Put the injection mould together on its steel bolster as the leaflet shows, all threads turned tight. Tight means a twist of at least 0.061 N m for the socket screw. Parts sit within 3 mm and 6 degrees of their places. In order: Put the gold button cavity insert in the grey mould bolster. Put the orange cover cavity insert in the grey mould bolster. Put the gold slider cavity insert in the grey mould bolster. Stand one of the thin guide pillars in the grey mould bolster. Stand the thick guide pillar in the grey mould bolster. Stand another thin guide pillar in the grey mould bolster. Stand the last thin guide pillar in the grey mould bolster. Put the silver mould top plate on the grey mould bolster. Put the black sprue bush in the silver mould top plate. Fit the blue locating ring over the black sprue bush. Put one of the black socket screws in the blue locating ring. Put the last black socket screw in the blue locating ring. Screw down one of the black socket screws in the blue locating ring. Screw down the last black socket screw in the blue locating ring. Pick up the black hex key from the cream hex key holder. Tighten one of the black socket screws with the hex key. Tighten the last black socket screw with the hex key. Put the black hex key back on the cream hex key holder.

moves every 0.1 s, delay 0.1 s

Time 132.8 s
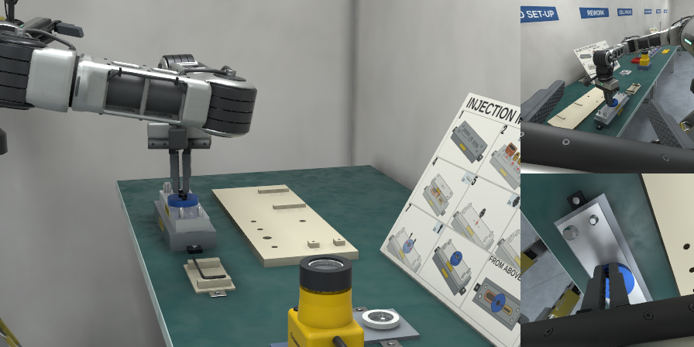C514 R463602627500600500599500489007e486551558 L399539675576507435437535431110e327591676

R500500500500510500508
R498500501500466500500
R497499501500444500500
R497500500500440500500
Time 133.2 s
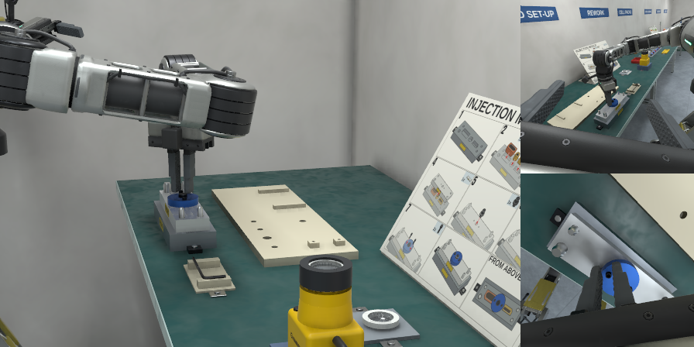C514 R463602627500600500596500471015e486551558 L399539675576507435437535431110e327591676

R497500499500440500500
R497500499500440500500
R498500498500440500500
R498500498500448500485
